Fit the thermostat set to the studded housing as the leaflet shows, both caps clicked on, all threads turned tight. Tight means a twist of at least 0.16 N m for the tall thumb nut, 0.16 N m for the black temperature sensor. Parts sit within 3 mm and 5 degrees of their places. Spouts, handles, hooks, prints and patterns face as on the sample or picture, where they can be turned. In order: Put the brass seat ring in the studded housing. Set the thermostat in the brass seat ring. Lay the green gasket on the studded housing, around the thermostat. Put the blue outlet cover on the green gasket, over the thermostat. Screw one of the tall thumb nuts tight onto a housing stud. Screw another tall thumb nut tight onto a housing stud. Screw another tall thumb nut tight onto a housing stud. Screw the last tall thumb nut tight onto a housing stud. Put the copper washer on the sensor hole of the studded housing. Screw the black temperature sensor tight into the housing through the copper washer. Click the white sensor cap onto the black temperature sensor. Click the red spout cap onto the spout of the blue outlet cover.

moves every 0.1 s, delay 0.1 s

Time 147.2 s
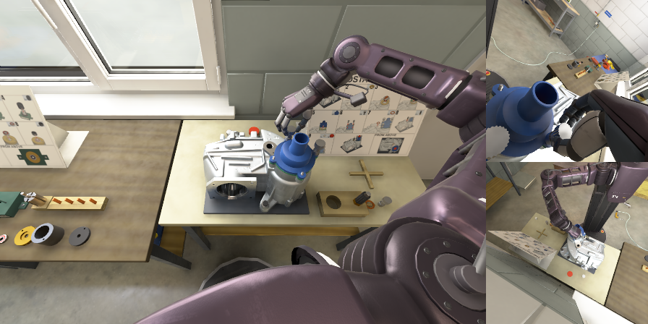C556 R534596340500600500404500474020t516523603i520555604m505558604r492534555l482533549e597550298 E480557

R498500500500489500500m500496501
R499500499500493500500t499498500i500502500m500495500
R500499499500500500500t500514497i499491498m500495498r500500499l500500499
R499499499500510500500t502528490i498484495m499489494r500500497l500500498
R499499499500522500500t504537483i498480492m499484491
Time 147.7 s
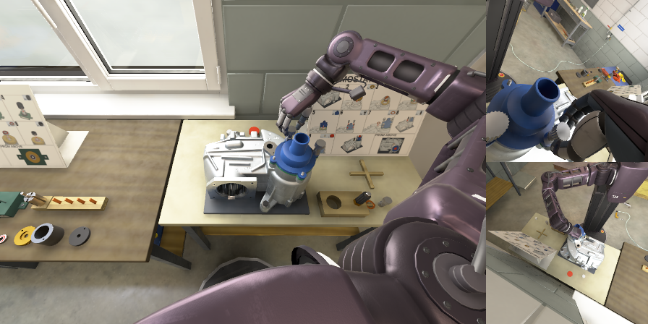C556 R534596340500600500408500461021t513521604i519555605m505553605r492534555l482533550e595551301 E480557

R499499499500536500500t503528489i499486495m499488494l501500498
R499499499501546499500t504524491i498488496m500490495r500500498l501500498
R499499499501552500500t506525491r500500498
R499499500500553501500t508525490i497488496m500489495r500500498l500500498
R499499500499552501500
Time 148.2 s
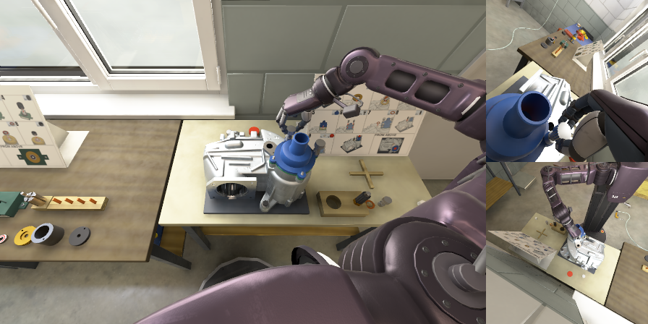C556 R534597340501600501403501524016t508524604i520552605m506553604r492534552l483533547e603550291 E480557

R499499500500552500500t512528488i498486495m498486493r500500498l500500498
R499499500500553500500t514530487m498485493r500500498
R500499501500552500500t516528488r500500498l500501498
R499499500501545501500i496487495r500501498
R499498500501535500500t519524490m500487494
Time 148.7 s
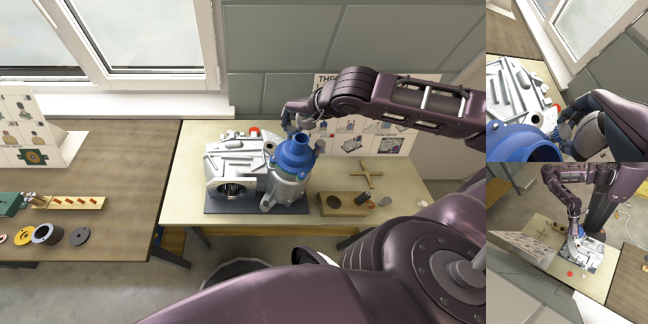C556 R534597340500600500458500591013t504526603i522551605m504553604r492533549l482533544e604551289 E480557

R499498500500521500500t520522491i496489496m500488495l500501499
Rt521520492i496491496m500489495r500501499e497496507
Rt521519494m500490496
Rt520517495i497492497
Rt520516495i497492497m500491496r499501500
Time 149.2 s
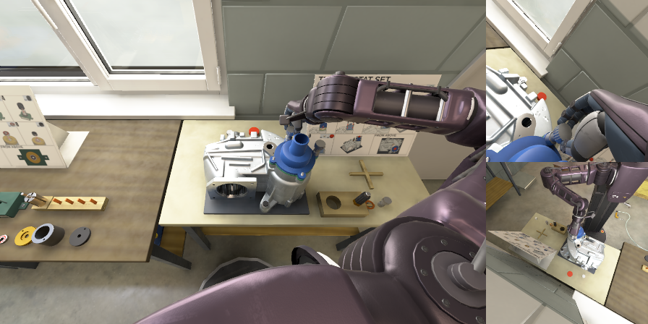C556 R533597340499600500488500599013t502526602i520550605m505553604r492535547l482535543e601551294 E480557

Ri497493497
Rt519515495m499491496
R500498499t520517495i498492497m499490496
Rt521520493i498490496m499489495
Rt522523491i497489496m500488495
Ri497488495
hold
Rm499488494
Rt513513497i498494498m499493497
Rt501501500i499499500m500499500
R500498499500496499500t500498500i500502500m500502500
R500498499500486499500t501496500i500504500m500504500
